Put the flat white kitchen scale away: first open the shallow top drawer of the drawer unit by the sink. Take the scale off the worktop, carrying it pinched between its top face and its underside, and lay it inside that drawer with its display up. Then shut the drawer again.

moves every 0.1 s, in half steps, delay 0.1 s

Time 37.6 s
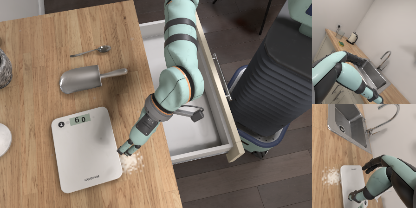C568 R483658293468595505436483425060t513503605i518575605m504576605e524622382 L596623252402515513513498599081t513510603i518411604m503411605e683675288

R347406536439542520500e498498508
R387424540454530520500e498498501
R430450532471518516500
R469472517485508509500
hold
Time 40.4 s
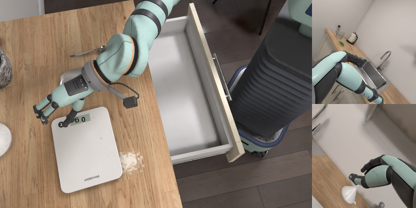C568 R450638300452585477424447463021t535534602i518568605m504568605e523620385 L596623252402515513513498599081t513510603i518411604m503411605e683676288

Rt508503497
Rt508502497
Rt508501497
Rt508501496
Rt507501496
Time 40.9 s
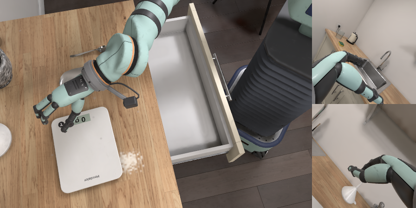C568 R450638300452585477424447463015t548540596i518568605m504568605e523620385 L596623252402515513513498599081t513510603i518411604m503411605e683676288

Rt507501496
Rt507502495
Rt507502495
R505496504t507502495
Rt506502495
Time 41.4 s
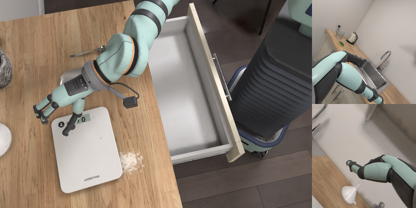C568 R450638300452585477424447463012t559542590i518568605m504568605e523620385 L596623252402515513513498599081t513510603i518411604m503411605e683676288

Rt506502495
Rt508503492
Rt510504489
R504502501t510505488 L502502501
R502518501t509506487e495538492 L500516500e505514493
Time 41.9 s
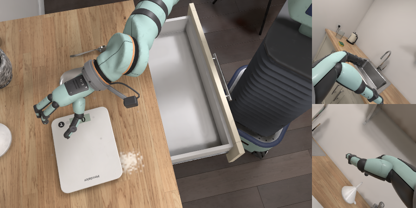C568 R450638300452585477424447463009t571546580i518568605m504568605e523620386 L596623252402515513513498599081t513510603i518411604m503411605e683676288

R502534501e486568491 L501532498e510528484
R498548499503500499500t503503494e483580494 L499546497503500499500e509540482
R499554497e483582494 L499552497e508546484
R502550501e482580496 L500548500e508548484
R503538503e484570496 L503538503e504542482
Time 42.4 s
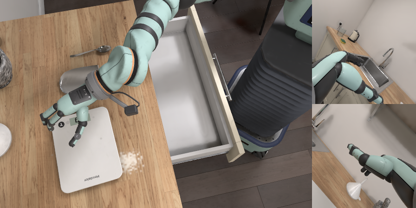C568 R449650299453586478423448462003t579552567i518568605m504568605e519637385 L595634251402516513512497599081t513510603i518411604m503411605e685684285

R503532503e485564495 L505532504e502540482
R503534503e486568493 L503534503e500540481
R504538501e486572491 L501536503e503542480
R504534501e486568491 L502534501e502538477
R503532503e487574489 L503534503e506538477
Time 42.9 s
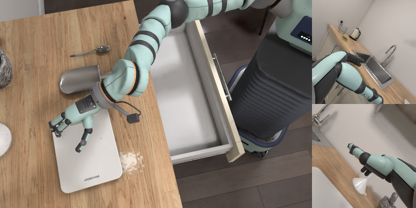C568 R450662299453585478423448462002t579553566i518568605m504568605e514656386 L595645251402516513512497599081t513510603i518411604m503411605e687696280

R504524506e488576485 L504526506e507532475
R504512506497500501500e490568481 L506512506497500501500e504522472
R504496506e496546482 L506498506e506504479
R504490506e503518486 L504492506e505496493
Le501498503
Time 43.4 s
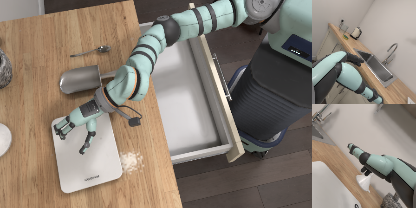C568 R450668300453585477424448463002t579553566i518568605m504568605e511674383 L596652251402516512512498599081t513510603i518411604m503411605e689702273

hold
hold
L499502497
R499508491
R493528478501498496500e506494479
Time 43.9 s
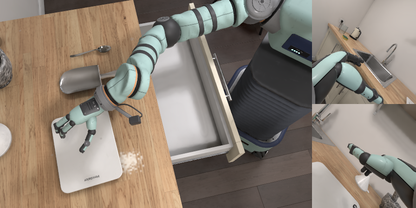C568 R450667300453585477424447463002t579553566i518568605m504568605e511674383 L596651252402515512512498599081t513510603i518411604m503411605e690701273

R484554462503496492500e510486467
R471566456503496492500e516480455
R460562464e518474449
R450542484499502502500e522472451
R450514503497506508500e521474454
